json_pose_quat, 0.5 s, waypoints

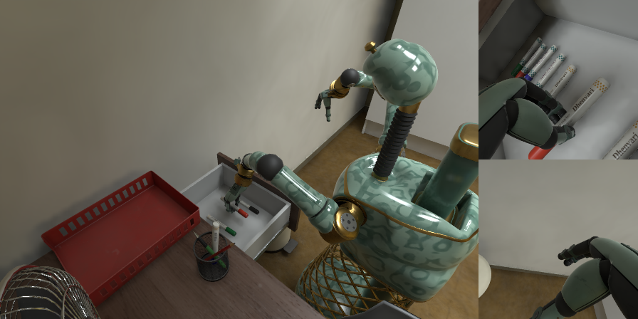R 349 -216 303, 0 0 -100, 81 -59 0, 81, tips 13 -10 103, 18 89 104, 3 90 105. L 445 194 44, -1 -13 -99, -7 -99 13, 11, tips 13 -29 104, 17 -52 105, 4 -52 106. Camera -29 650 819, 53 -55 -64, -74 -68 -3
{"right": {"position": [0.349, -0.216, 0.303], "rotation": [0.001, 0.892, 0.451, 0.001], "gripper": 0.081, "thumb": [0.013, -0.010, 0.103], "index": [0.018, 0.089, 0.104], "middle": [0.003, 0.090, 0.105]}, "left": {"position": [0.445, 0.194, 0.044], "rotation": [0.064, 0.997, -0.033, -0.004], "gripper": 0.011, "thumb": [0.013, -0.029, 0.104], "index": [0.017, -0.052, 0.105], "middle": [0.004, -0.052, 0.106]}}

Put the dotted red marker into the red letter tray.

{"right": {"rotation": [0.000, 0.892, 0.451, 0.001]}, "left": {"position": [0.462, 0.283, 0.209], "rotation": [-0.006, 0.996, -0.093, -0.004], "gripper": 0.000, "thumb": [0.015, -0.047, 0.097], "index": [0.017, -0.040, 0.101], "middle": [0.004, -0.044, 0.103]}}
